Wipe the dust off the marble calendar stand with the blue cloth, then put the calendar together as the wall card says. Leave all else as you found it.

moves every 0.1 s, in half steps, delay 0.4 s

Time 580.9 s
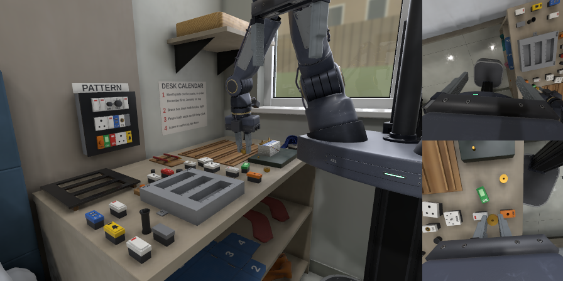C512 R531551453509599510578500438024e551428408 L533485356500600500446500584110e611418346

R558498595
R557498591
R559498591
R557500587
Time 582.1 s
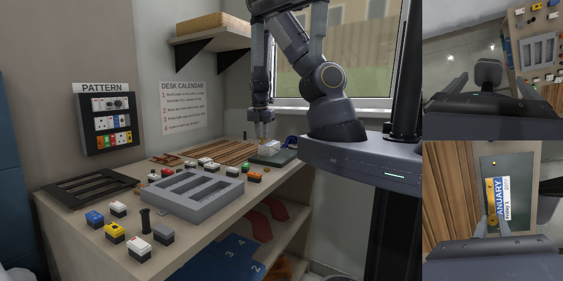C512 R558551505509599510578500438024e548423462 L533485356500600500446500584110e611418346

hold
R504500498
hold
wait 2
R500500498
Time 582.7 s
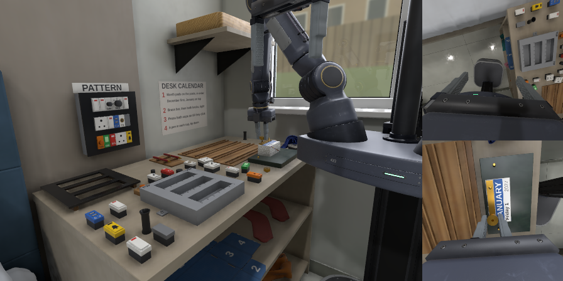C512 R558551505509599511578500438024e548423463 L533485356500600500446500584110e611418346

R500504500
R500508500
R502508500
R504508500
R502510500
R502508500
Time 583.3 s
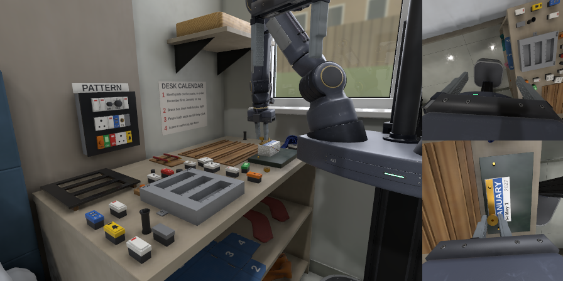C512 R558551505509599510578500438024e547424463 L533485356500600500446500584110e611418346

R502498500
hold
hold
hold
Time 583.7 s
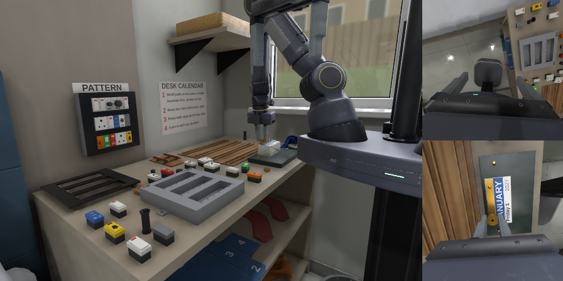C512 R558554505509599511578500438024e546425465 L533485356500600500446500584110e611418346

hold
hold
R502498500500500500510
R502498500500500500509
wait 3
R502500498498500502500
R502500498494500506500
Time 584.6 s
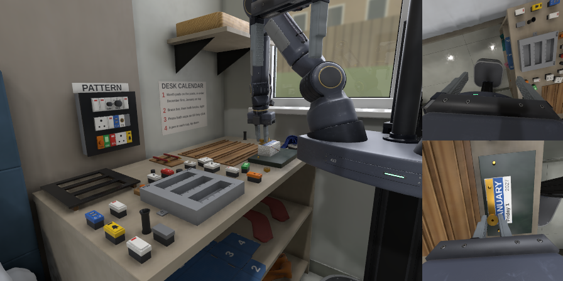C512 R558554505509599511578500438024e546425465 L533485356500600500446500584110e610418346

R504500498490500509500
R502500498487500511500
R500500500489500511500
R500498500492500508500
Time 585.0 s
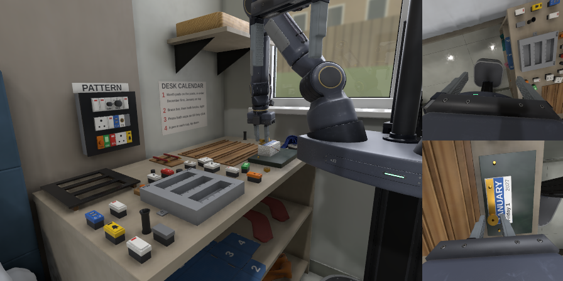C512 R558554505508599510578500438033e546425465 L533485356500600500446500584110e611418346

R502498498494500504500
hold
hold
hold
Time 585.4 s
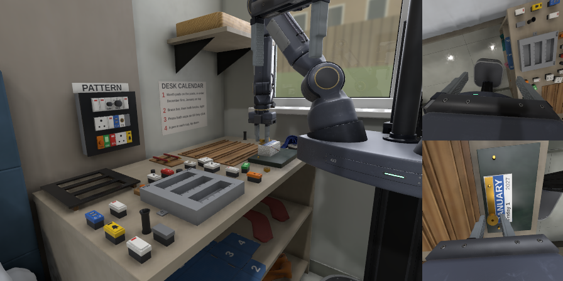C512 R557554505502600502578500438033e550425471 L533485356500600500446500584110e611418346

R504498500500454500500
R504498500500410500500
R504498500500388502500
R502500500500390502500
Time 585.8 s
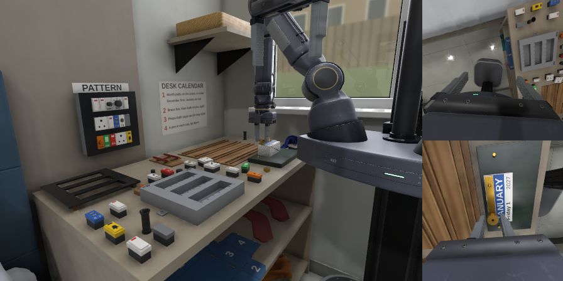C512 R557554504500600500578500438033e551425472 L533485356500600500446500584110e611418346

R502500500500386500500
R502498500500386500500
R502498500500388500500
R502498500500390502500
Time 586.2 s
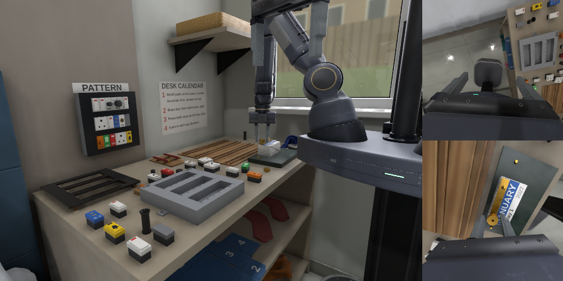C512 R558554504500600500599500483033e555423474 L533485356500600500446500584110e611418346

R502498500500388502500
R504498498502388500500
R504500498502386500500
R502500500500390500500
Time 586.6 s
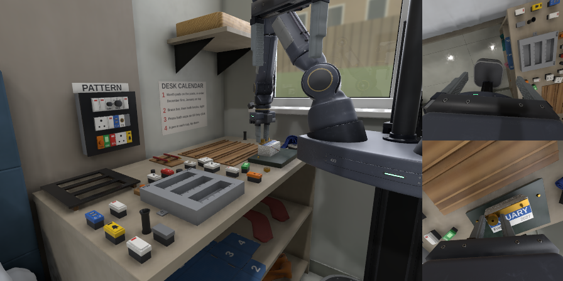C512 R557554504500600500580500560033e559422476 L533485356500600500446500584110e611418346

R502498500500390500500
R502498500500390500484
R504498500500390500500
R502498500500396500500
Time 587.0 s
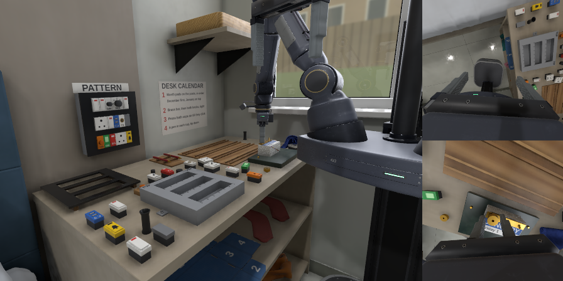C512 R558554504500600500512500599033e563422478 L533485356500600500446500584110e611418346

R502498500500432502500
R502500500500480502500
R502500500500538500500
R502500500500578500500
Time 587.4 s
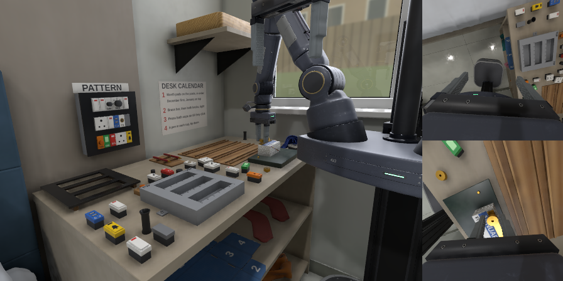C512 R558554504500600500437500577033e565421480 L533485356500600500446500584110e611418346

R502500500500576500500
R502498500500552500490
R502498500500538500500
R502498500500536500500
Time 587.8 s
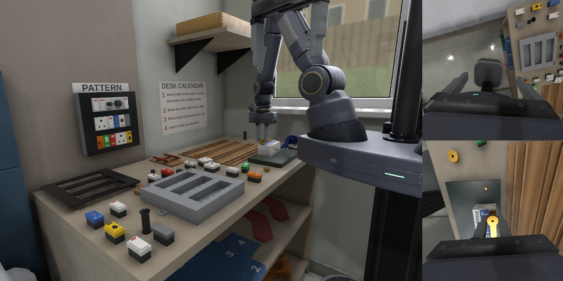C512 R558554504500600500423500564024e566421480 L533485356500600500446500584110e611418346

R502498500500536500500
R502498500500540500500
R502498500500564500500
R502498500500590500500
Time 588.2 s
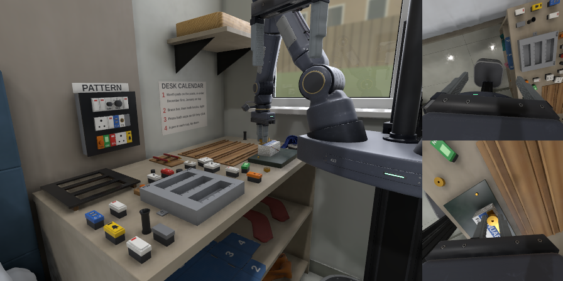C512 R557554504500600500457500590024e565422479 L533485356500600500446500584110e610418346

R502498498500602500500
R502498498500606500500
R502498498500608500500
R502498498500610500500
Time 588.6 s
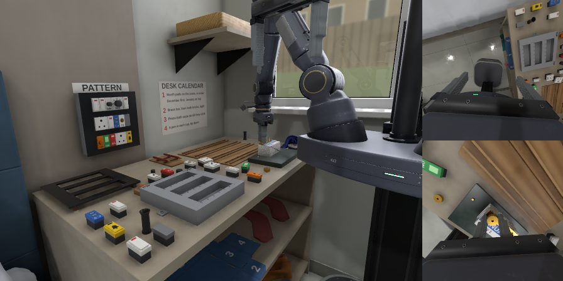C512 R557554504500600500490500600024e563422479 L533485356500600500446500584110e611418346

R502498498498606500500
R502498498498606500500
R502498498500608500500
R502498498500608500500
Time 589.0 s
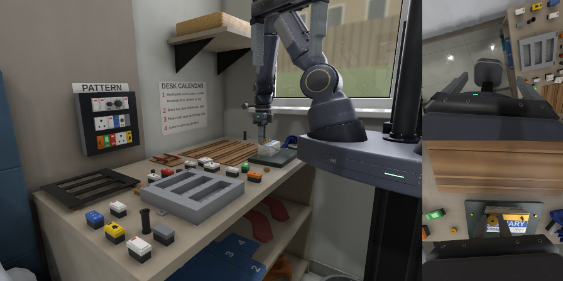C512 R558554505500600500561500579024e561422477 L533485356500600500446500584110e611418346

R502498498500606500500
R502498498500606500500e471508486
R502498498500608502500
R502498498500608502500
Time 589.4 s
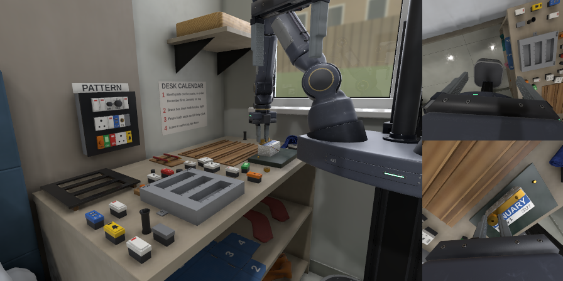C512 R558554505500600500599500514024e557423475 L533485356500600500446500584110e611418346

R500498498500606500500
R500498498500608500500
R500498498500606502500
R500498498500606502510
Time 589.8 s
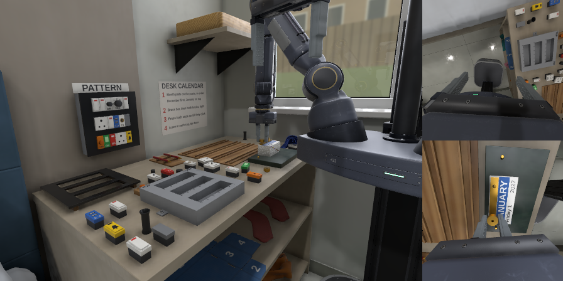C512 R558554505500600500581500441024e552424472 L533485356500600500446500584110e611418346

R500498500500606502509
R500498500500600502500
R500498500500564502500
R504498498500518500500
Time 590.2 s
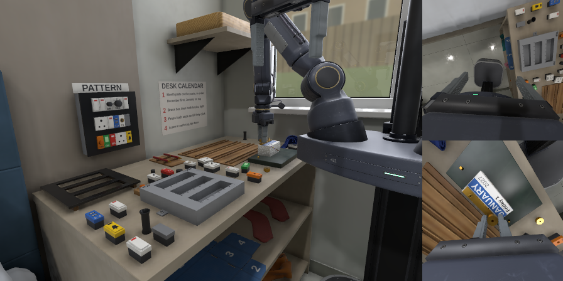C512 R558554504500600500517500401024e546427469 L533485356500600500446500584110e611418346

R504498500500462500500
R504498500500418500500
R504498500500396500500
R502498500500390500500
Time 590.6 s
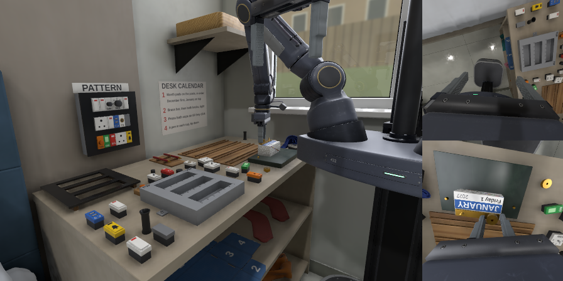C512 R557554504500600500454500411033e540430465 L533485356500600500446500584110e611418346

R502500500500392500500
R502500500500394500500
R502498500500396500500
R502498498500394500500
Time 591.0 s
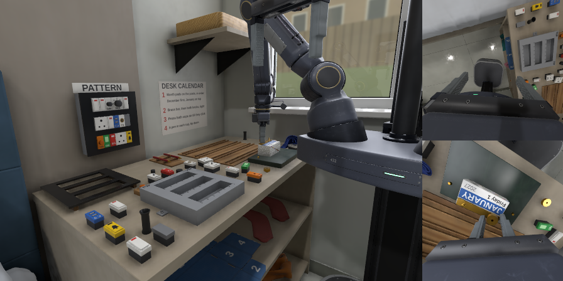C512 R558554504500600500499500400033e544427468 L533485356500600500446500584110e611418346

R502498498500394500500
R504498500500392500500
R504498500500394500500
R502500500500394500500
